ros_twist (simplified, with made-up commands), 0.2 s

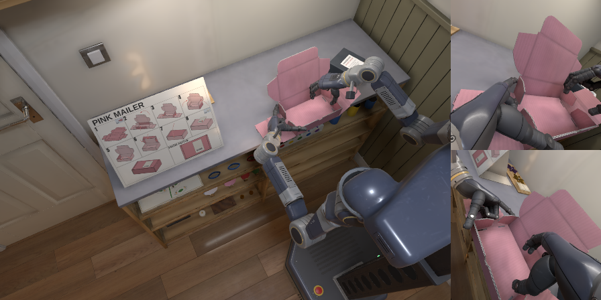R 533 -62 932, 0 1 -100, 80 60 1, 63, tips 15 8 125, 24 85 125, 7 86 125, -10 40 66, -21 39 60. L 525 76 870, 0 -90 -43, -100 -3 7, 96, tips 46 24 115, 22 -139 102, 5 -40 64, -9 -37 59, -19 -38 53. Base. Camera -21 584 1961, 44 -17 -88, -43 -90 -4

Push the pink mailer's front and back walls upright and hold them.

right_twist: {linear: {x: 0.020, y: 0.113, z: -0.165}, angular: {x: -0.03, y: 0.05, z: -0.23}}
right_gripper: {position: 0.063}
right_thumb: {thumb_x: 0.000, thumb_y: 0.000, thumb_z: 0.000}
right_index: {index_x: 0.000, index_y: 0.000, index_z: 0.000}
right_middle: {middle_x: 0.000, middle_y: 0.000, middle_z: 0.000}
right_ring: {ring_x: 0.000, ring_y: 0.000, ring_z: 0.000}
right_little: {little_x: 0.000, little_y: 0.000, little_z: 0.000}
left_twist: {linear: {x: 0.000, y: 0.000, z: 0.000}, angular: {x: 0.00, y: 0.00, z: 0.00}}
left_gripper: {position: 0.084}
left_thumb: {thumb_x: 0.000, thumb_y: 0.000, thumb_z: 0.000}
left_index: {index_x: 0.000, index_y: 0.000, index_z: 0.000}
left_middle: {middle_x: 0.000, middle_y: 0.000, middle_z: 0.000}
left_ring: {ring_x: 0.000, ring_y: 0.000, ring_z: 0.000}
left_little: {little_x: 0.000, little_y: 0.000, little_z: 0.000}
cmd_vel: {linear: {x: 0.000, y: 0.000}, angular: {z: 0.00}}
